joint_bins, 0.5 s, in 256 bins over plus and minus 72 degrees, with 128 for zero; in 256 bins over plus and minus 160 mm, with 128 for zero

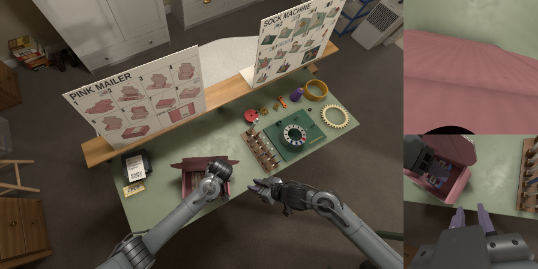R joints -17 52 -23 114 -40 -26 46, 310 -221 135, 28 43 -86, 70 -70 -13, 30. L joints 5 -6 -48 81 15 -88 36, 341 -65 96, 0 0 -100, 5 -100 0, 51. Torso joints 716. Base. Head 0 68. Camera 217 0 944, 37 0 -93, 0 -100 0

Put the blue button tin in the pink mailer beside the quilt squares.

128 128 128 128 128 128 128 81 131 123 135 103 114 148 136 117 128 128 128 128 128 128
